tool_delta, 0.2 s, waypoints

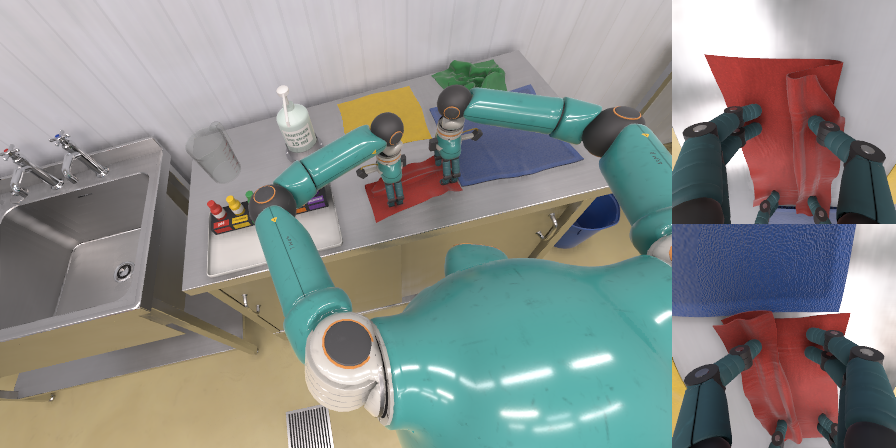R 169 747 591, 0 100 1, 18 1 -98, 48, tips 0 -34 146, 12 32 147, -12 31 147. L 20 748 539, 0 100 2, -19 -2 98, 51, tips 0 36 146, 12 -32 146, -12 -33 146. Base. Camera 1665, -15 85 51, 98 18 0

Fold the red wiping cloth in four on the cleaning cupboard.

R502498506498500501524t500486500i500512500m500510500 L500499506501499500519t500508500i500487500m500488500 B500500500
